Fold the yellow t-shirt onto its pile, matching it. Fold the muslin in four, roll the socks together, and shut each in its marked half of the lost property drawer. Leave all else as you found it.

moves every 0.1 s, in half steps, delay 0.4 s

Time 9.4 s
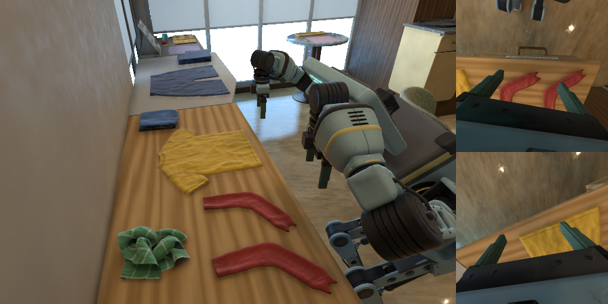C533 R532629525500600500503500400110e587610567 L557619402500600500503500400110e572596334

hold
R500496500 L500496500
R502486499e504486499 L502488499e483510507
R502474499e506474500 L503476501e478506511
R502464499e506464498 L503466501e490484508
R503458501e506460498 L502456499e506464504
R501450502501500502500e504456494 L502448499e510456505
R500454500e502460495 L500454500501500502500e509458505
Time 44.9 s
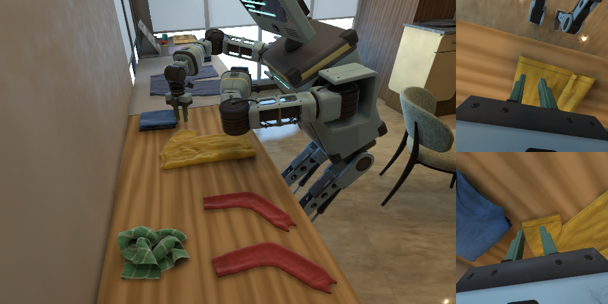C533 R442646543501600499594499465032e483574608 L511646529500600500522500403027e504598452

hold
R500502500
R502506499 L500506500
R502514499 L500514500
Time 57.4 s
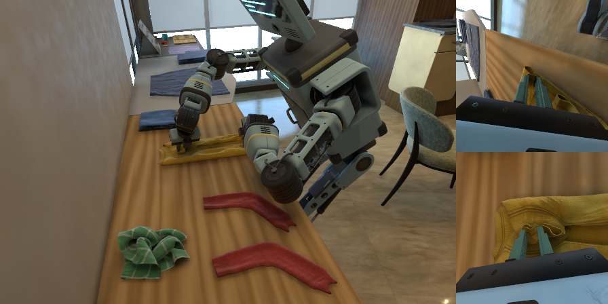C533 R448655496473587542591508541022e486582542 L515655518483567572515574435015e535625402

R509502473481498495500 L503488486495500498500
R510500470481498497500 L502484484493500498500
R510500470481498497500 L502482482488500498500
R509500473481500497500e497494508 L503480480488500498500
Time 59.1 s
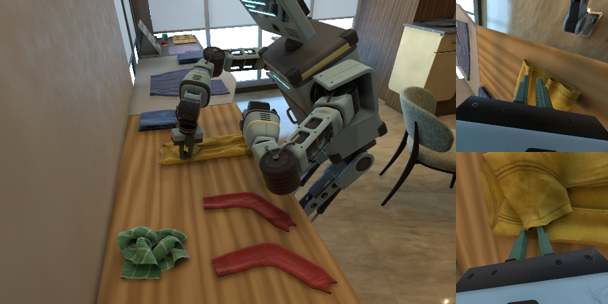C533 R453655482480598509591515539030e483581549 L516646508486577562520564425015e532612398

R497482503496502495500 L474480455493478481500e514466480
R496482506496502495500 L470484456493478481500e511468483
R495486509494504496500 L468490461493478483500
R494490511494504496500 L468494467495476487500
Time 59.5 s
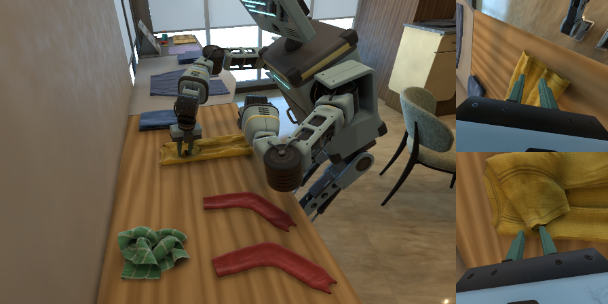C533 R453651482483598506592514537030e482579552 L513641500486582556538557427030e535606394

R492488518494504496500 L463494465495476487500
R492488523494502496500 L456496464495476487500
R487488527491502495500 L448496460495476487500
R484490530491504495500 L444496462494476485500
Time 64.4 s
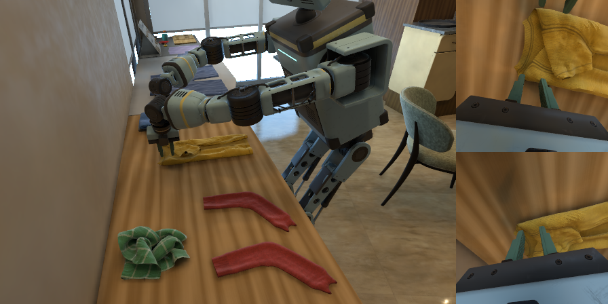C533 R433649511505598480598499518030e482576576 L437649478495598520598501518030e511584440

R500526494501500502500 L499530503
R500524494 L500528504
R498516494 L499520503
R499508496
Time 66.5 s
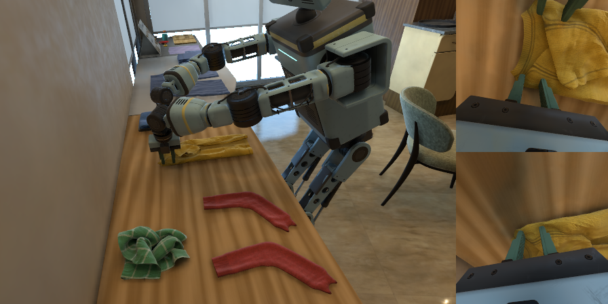C533 R433658509504598481598500518030e483582572 L437659479496598519598501518030e511589447

R500508500
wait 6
R501508497500500500493 L500508500499500498493
hold
hold
R500508500500500500493 L500506500500500500493
hold
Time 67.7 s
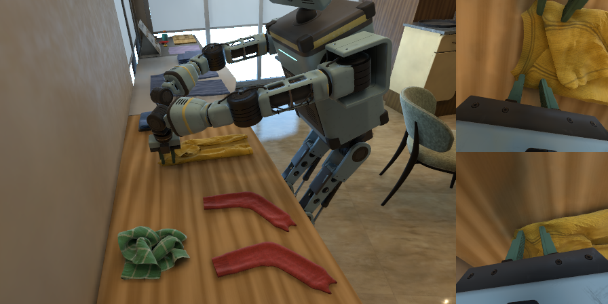C533 R433658509504598481598500518030e483582571 L437659479496598519598501518028e511589448

R498508501500500500493 L500508500500500500494
hold
R500508500502500499497 L500508500500500500496
hold
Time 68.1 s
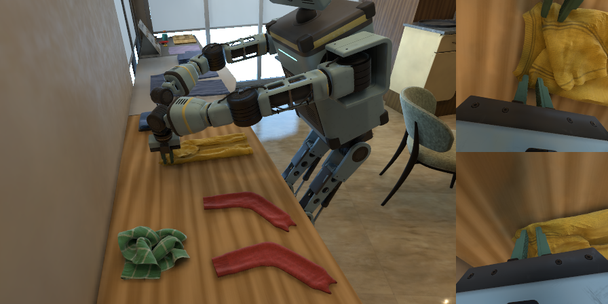C533 R433659509504598481598500518017e483582571 L437659479496598519598501518016e511589448

R500508500500500500497 L500508500499500498497
R500510500
hold
hold
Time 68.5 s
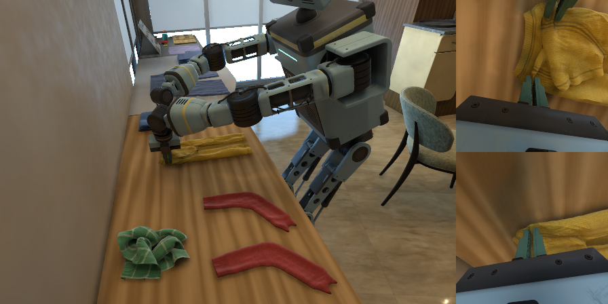C533 R433658509504598481598500518007e483582571 L437659479495598519598501518005e511589448

hold
L500508500500500500504
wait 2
R500508500
hold
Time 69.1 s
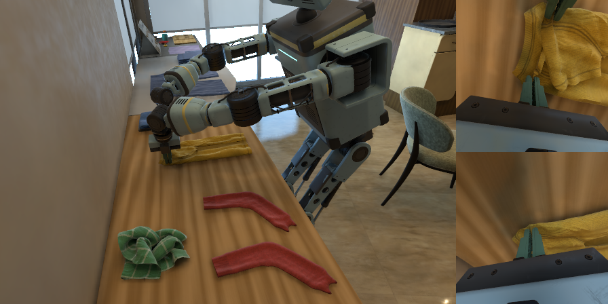C533 R433658509504598481598500518004e483582571 L437659480496598519598501518003e511589448

R500510500
hold
hold
L500510500
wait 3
R500500500 L500498500501500502500
R503486501498500501500 L500484500
R504468500497502503500 L503464501500500506500
R505454502498502505500 L507450502501498508500
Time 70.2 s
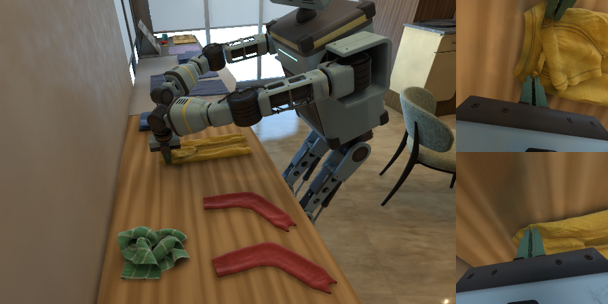C533 R433658509504598481598500518004e483582571 L437659479495598519598501518003e511589448

R512448502497500508500 L513446501501498508500
R516450502497500510500 L516450502499500509500
R521454505497500510500e498456539 L521452505497500510500
R528458506497502510500 L528456506499498509500
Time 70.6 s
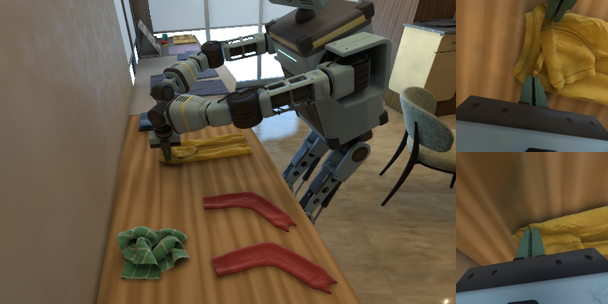C533 R433654509502598479598502517004e482580575 L437654480492598519598504518003e511587443

R535460506498502507500 L533460507499498509500
R539464506498500507500 L539466506499500509500
R539466506497500510500 L542468507497500510500
R542472509497500510500 L542472507497500510500
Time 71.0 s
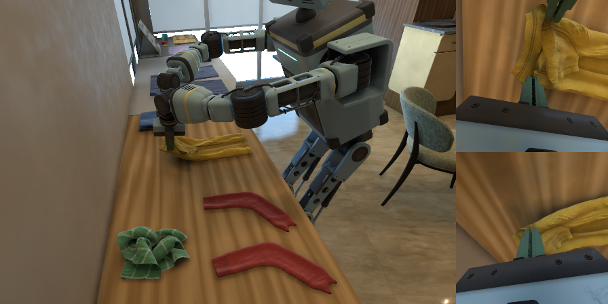C533 R438642510493597477598511517004e482569586 L442642481484597518597513519003e514579428

R544476508497502508500 L544476508498500507500
R546478508498502507500e507472529 L547478510498498507500
R547482510498500507500e507472523 L547482511498498507500
R547484510498500507500 L549486511498500507500
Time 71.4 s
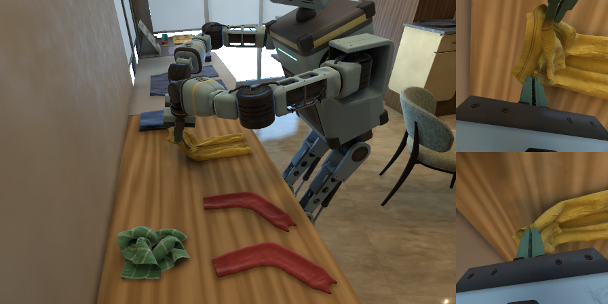C533 R447635511486596476597518516004e483563594 L451635482477596516596520520003e518575419

R547486510498500507500 L549486511499500509500
R547492510499502509500 L549492511497498510500
R549496509497502510500 L549494511497498508500
R549498509497500510500 L551498510497500510500
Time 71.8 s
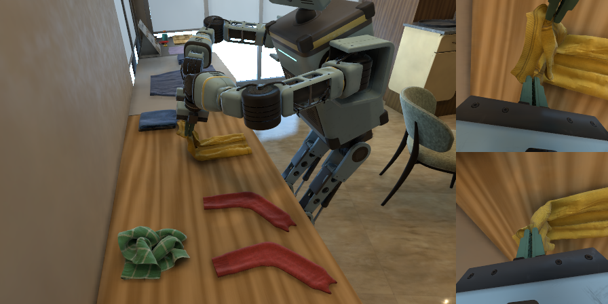C533 R457630513480595474596524515004e484557600 L462630484471595515594526520003e521573413

R547504510497500510500e504494509 L551506510497500510500e508498488
R547510510497502510500e502496506 L549512511498498512500e505500491
R547514510498502512500 L547512510498498512500
R547516510498500512500 L547516510497500510500
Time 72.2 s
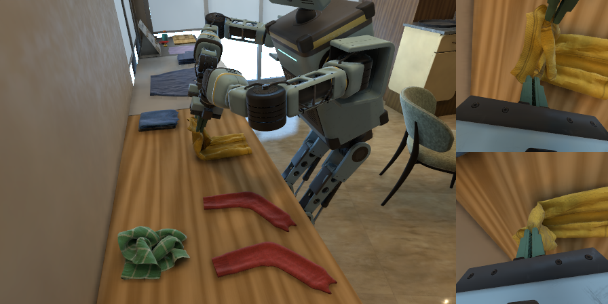C533 R466629515474593473594530513004e485556603 L471629486465593513592532521003e523572410

R544518508498500512500 L547520510497500510500
R542520509498502512500 L547522510498498512500
R544524508498502512500 L545524510496498512500
R542526509498502512500 L542526509496498512500
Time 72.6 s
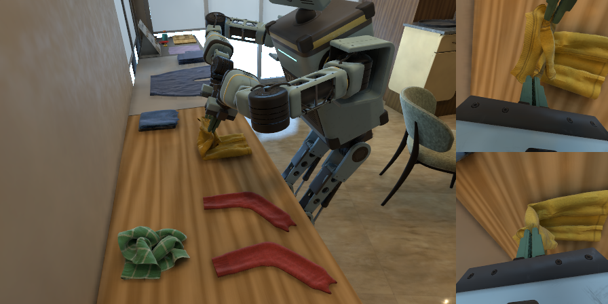C533 R478632517465589471591539512004e486556605 L483631489456589511589541520003e524574408

R542532507498500507500 L542530507
R539536506499500503500e494532485 L540538508
R536540505e495534483 L535542508
R533544507e496538484 L532542505
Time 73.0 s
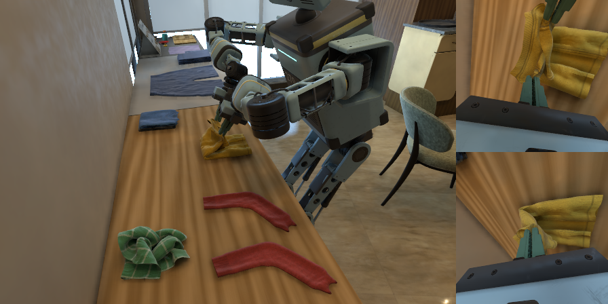C533 R486636519458586471588546511004e485560604 L492636490449586509585548520003e524578409

R530546505 L529546504
R526542505499500503500 L526546505499500503500
R519534505500500504500 L519538503500500504500
R512524504498500505500 L512526502500500506500e501518508
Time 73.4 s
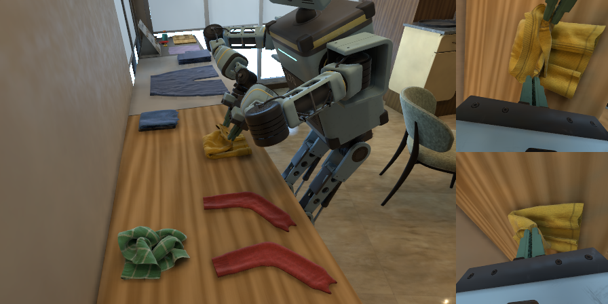C533 R495645521456585470587548510004e484570600 L501645492447585508584550521003e524586412

R505512502 L505514502500500504500e498506507
hold
hold
R500502500
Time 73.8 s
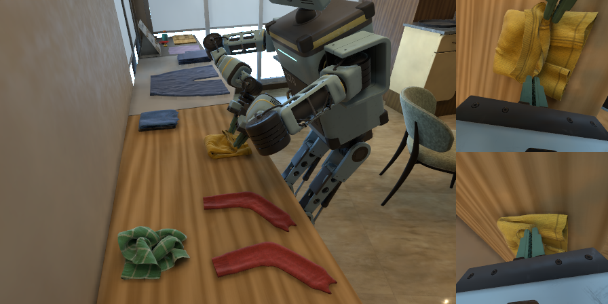C533 R499653522454583469586551510004e484578598 L505653493445583508583553520003e525593414

L499500498
hold
hold
hold
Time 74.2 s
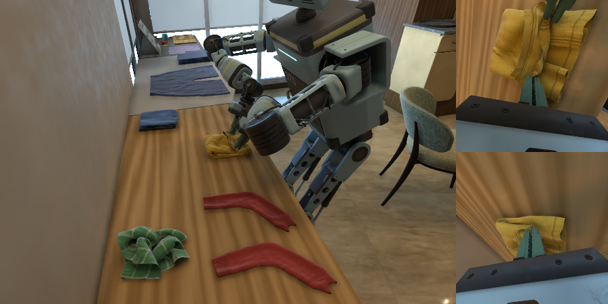C533 R500653522454583469586551509004e484579598 L505654493445583508582553520003e525593414

hold
R500500500500500500518 L500500500500500500519
hold
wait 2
R500500500502500499500 L500500500499500498500
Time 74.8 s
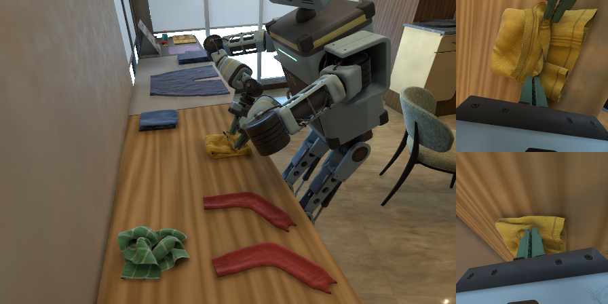C533 R500653522454583469586551509014e484579598 L505654493445583508582553520008e525593414

R502500499502500495500 L500500500502500493500
R502500499502500488500 L503500501504502488500
R504500500504498483500 L504500500504502483500
R507500502505498481500 L507500502503502480500
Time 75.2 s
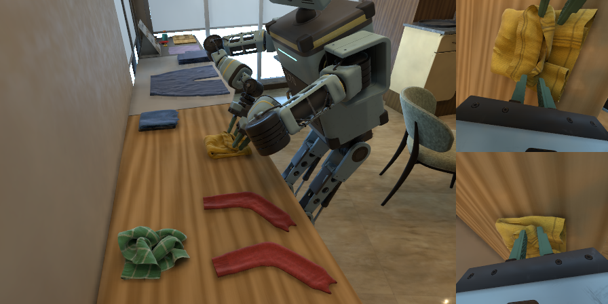C533 R500653522454583469586551509022e484579598 L505654493445583508582553520022e525593414

R510502503506498478500 L512500502504502477500
R514502503506498476500 L516500502504502477500
R519502505504498477500e501480504 L521502505505502479500
R526504507505498479500 L524504508506502478500
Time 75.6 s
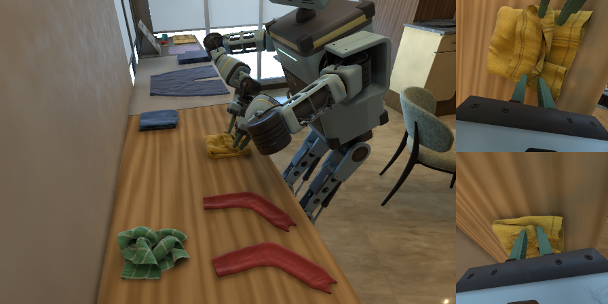C533 R500653522462588471590542512022e484577599 L506654493453588510587544521022e525591413

R531504507506498478500 L529504508506502476500
R533502507505496479500 L533502507505502479500
R533500508503498481500 L535502508504502483500
R536500510505498485500 L536502510502502484500e498498501
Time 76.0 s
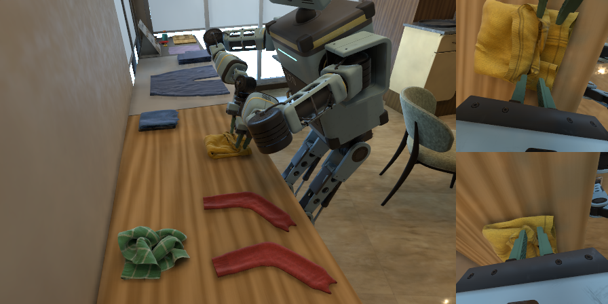C533 R505654523480595475596524514022e484572600 L511654494471595514594526520022e526589411

R538500509503498486500 L536500510503502486500e497498503
R535500506502498488500 L533500507504502488500
R526500505503500490500 L527500504503502490500
R517500504 L516498502
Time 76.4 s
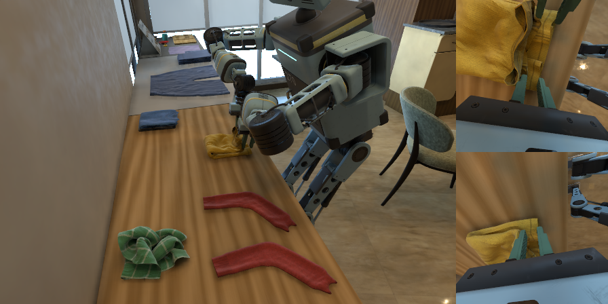C533 R512654525494597478598510517022e484571601 L518655496485597517597512520022e526590410

R507500502501500497500 L507500502499500498500
L501502502499500498500
hold
L500500500
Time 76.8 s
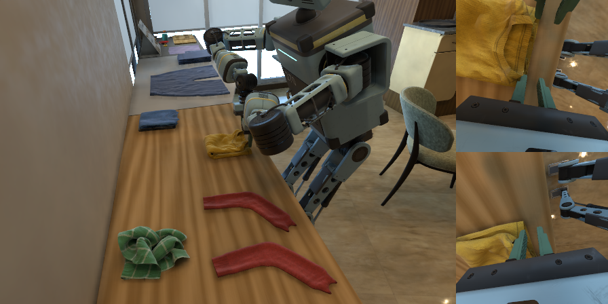C533 R518654526500598479598503517022e484572601 L524654497492598520598505518022e526590410

hold
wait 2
R498484501499498498512 L500484500501498497512
R494468500500496496500 L496468500502498495500
R479458495500496496500 L477456496502498495500
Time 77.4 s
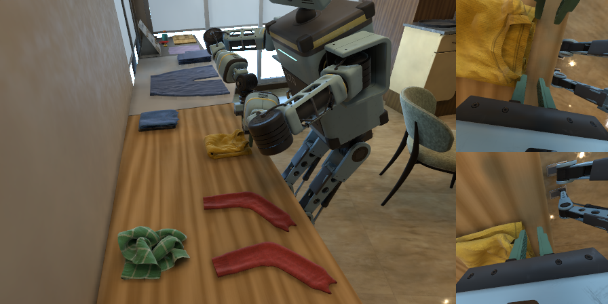C533 R518654526501598480598503517022e484572600 L524654497492598519598504518022e526590411

R460454492500496496500 L458454493
R444460488499498498500e505456513 L444460490
R434472485 L435470487
R429482483 L428480485e497474497
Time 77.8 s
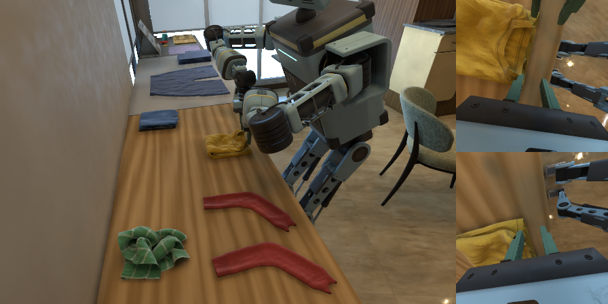C533 R516648526504598480598500519034e484567602 L522649497495598520598501520034e526587409

R429488483 L428488485
R427496484 L426496486
R427504484503500501500 L426502486498500501500
R428508485e495504483 L426506486
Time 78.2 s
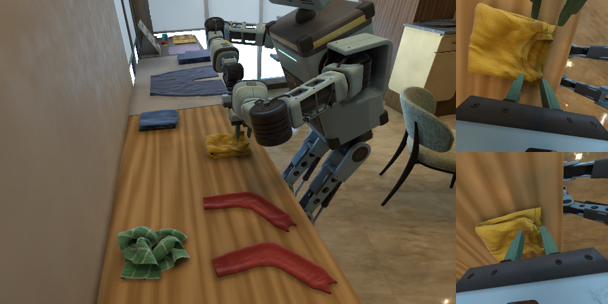C533 R503641522505598479598500520034e485560604 L509642494495598520598501520034e525580408

R427510484e495506481 L428510485
R430518485e494514479 L430520485497500499500
R438528485503500501500e492522475 L438528485
R458532491e495522481 L458532491
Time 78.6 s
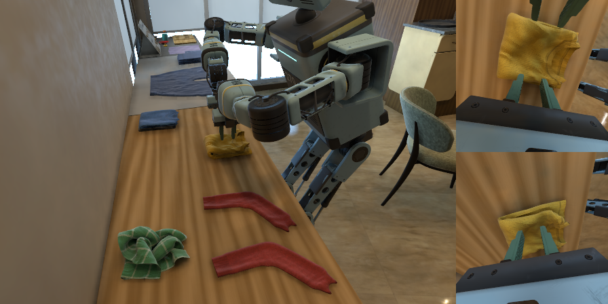C533 R487641519505598481598499520034e484561602 L493642491495598520598501520034e524579410

R481532495e497518488 L481534495
R493520498e499510496 L493520498
R498508501e500502500
hold
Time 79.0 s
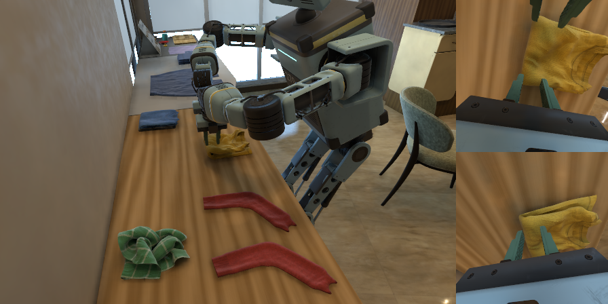C533 R475646516505598482598499520034e483563598 L480646489496598519598500520034e522580413

hold
R502514499 L499516498
R500524500 L497526497
R500528500499502498500 L497530499
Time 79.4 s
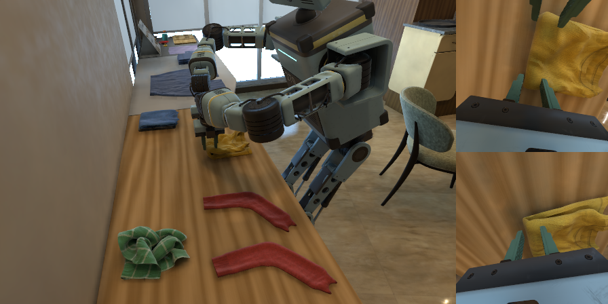C533 R473649516504598482598500521034e483566596 L479649488496598519598500520034e522583414

R499524498 L497526499
R502516499 L499518498
R500506500
hold
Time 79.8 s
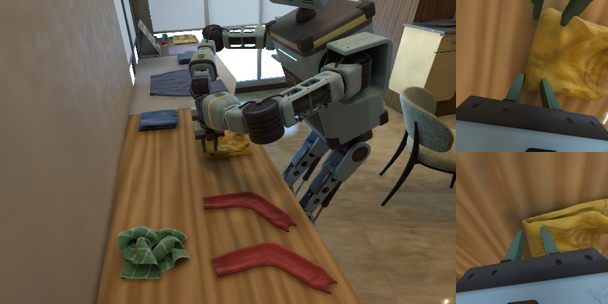C533 R473653516504598482598499520034e483568596 L478653488496598519598500520034e522584415

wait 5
L500502500
R500504500 L501504502
R500506500 L501506502
R501508497 L499508503
R501508497 L499508503
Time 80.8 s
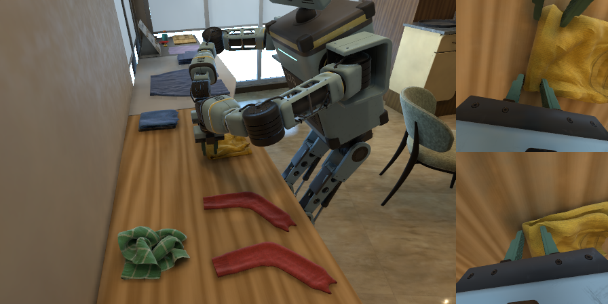C533 R473655516505598481598499520034e483570595 L478656488496598519598500520034e522586415

R502508499 L500508500
R500506500 L500508500
R499506498
R499508498 L499506503
